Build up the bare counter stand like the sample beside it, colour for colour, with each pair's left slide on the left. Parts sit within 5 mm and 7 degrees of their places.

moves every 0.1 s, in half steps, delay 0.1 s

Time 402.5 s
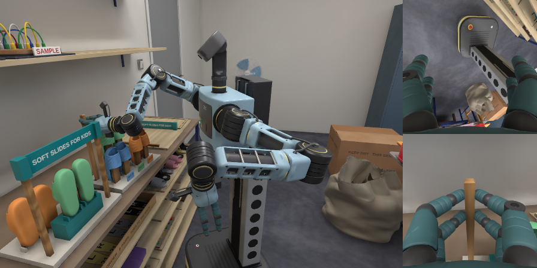C522 R382578475405508531531500595008t519488630i519512630m481512630r481488630e445540526 L502615391502592539467464587112t519566631i519434631m481434631r481566631e573578393

R502512504
R502516504
R501498502
R498498501
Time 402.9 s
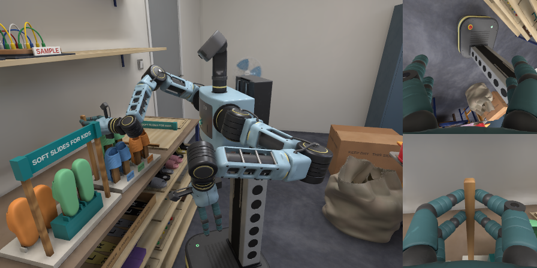C522 R382579475405507532532501595008t519488630i519512630m481513630r481488630e445540526 L503615391502592539467464587112t519566631i519434631m481434631r481566631e573578393

hold
Ri501483492m501482491r501519490
hold
hold
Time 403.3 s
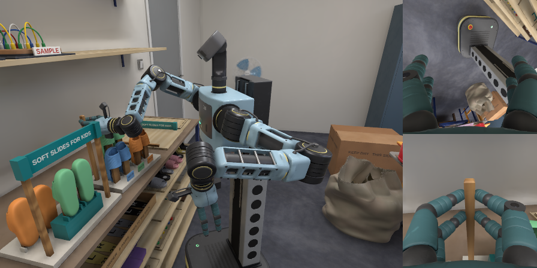C522 R382579475405508532532500595008t519488630i519512630m481513630r481488630e445540526 L502615391502592539467464587112t519566631i519434631m481434631r481566631e573578393

R502500504
hold
R502502504
R502504504
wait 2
R501502502
R499500503
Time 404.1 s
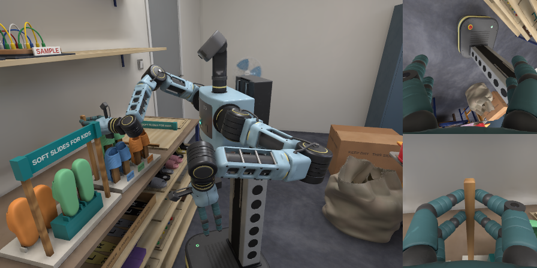C522 R382579475405508532532500595008t519488630i519512630m481512630r481488630e445540526 L502615391502592539467464587112t519566631i519434631m481434631r481566631e573578393

R502498504
hold
R503498501
R503496501
R503498501
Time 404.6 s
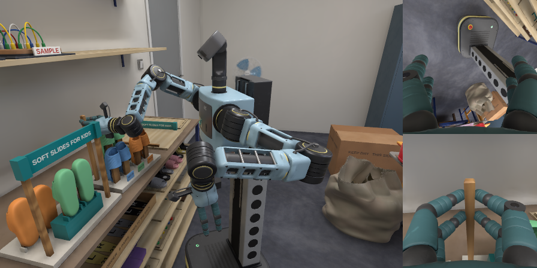C522 R382579475405508531532500595008t519488630i519512630m481512630r481488630e445540526 L502615391502592539467464587112t519566631i519434631m481434631r481566631e573578393

R501500502
R501502502
R502504504
R502506504
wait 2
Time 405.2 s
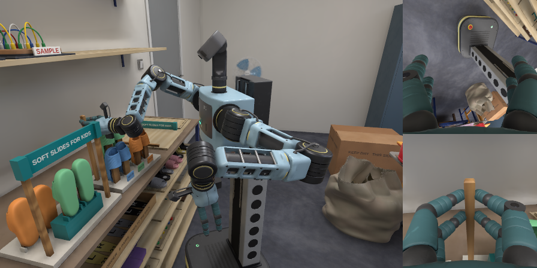C522 R382579475405508532532500595008t519488630i519512630m481512630r481488630e445540526 L503615391502592539467464587112t519566631i519434631m481434631r481566631e573578393

R497502504
R496500505
hold
hold
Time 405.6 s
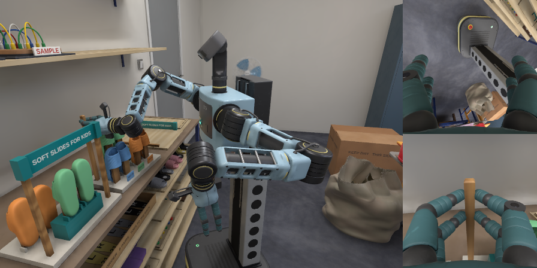C522 R382579475405508532532500595008t519488630i519512630m481512630r481488630e445540526 L502615391502592539467464587112t519566631i519434631m481434631r481566631e573578393

R503498505
hold
R506496506
R507496505
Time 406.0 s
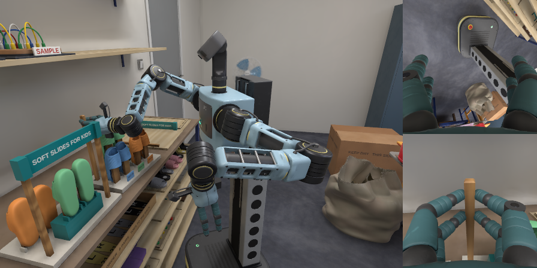C522 R382579476405508531532500595008t519488630i519512630m481512630r481488630e445540526 L502615391502592539467464587112t519566631i519434631m481434631r481566631e573578393

R507498505
R505502504
R502504504
R501504502
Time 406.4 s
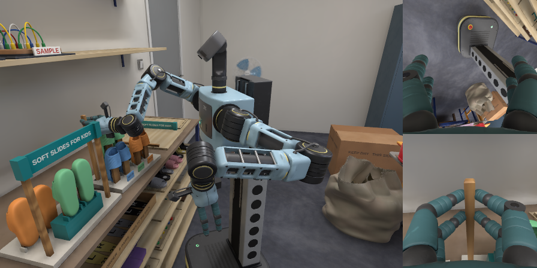C522 R383579476405508531532500595008t519488630i519512630m481512630r481488630e445540526 L502615391502592539467464587112t519566631i519434631m481434631r481566631e573578393

R501506502
hold
R499504503
R498502501
R500500500
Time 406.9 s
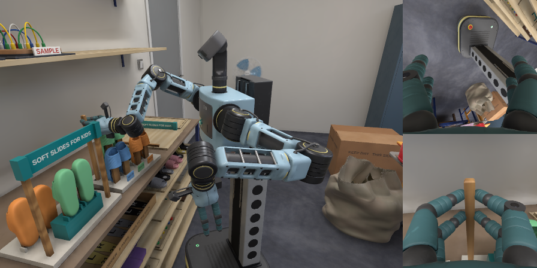C522 R382579476405508532532500595008t519488630i519512630m481512630r481488630e445540526 L502615391502592539467464587112t519566631i519434631m481434631r481566631e573578393

R502500499
R504498498
R502498499
hold
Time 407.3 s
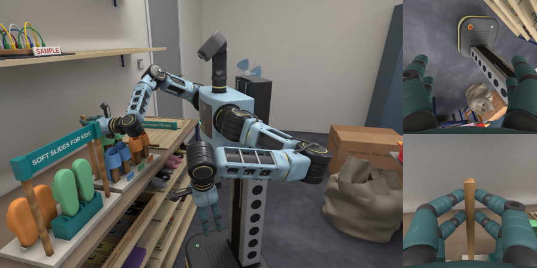C522 R383579475405508531532500595008t519488630i519512630m481513630r481488630e445540526 L502615391502592539467464587112t519566631i519434631m481434631r481566631e573578393

R501496502
R501496502
R501498502
R501502502
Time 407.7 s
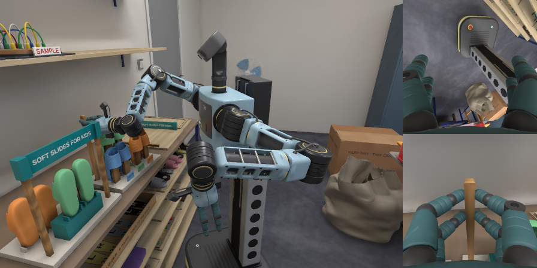C522 R382579475405508531532500595008t519488630i519512630m481513630r481488630e445540526 L502615391502592539467464587112t519566631i519434631m481434631r481566631e573578393

R501504502i501483492m501482492r501519491
R502504504
R502506504
hold
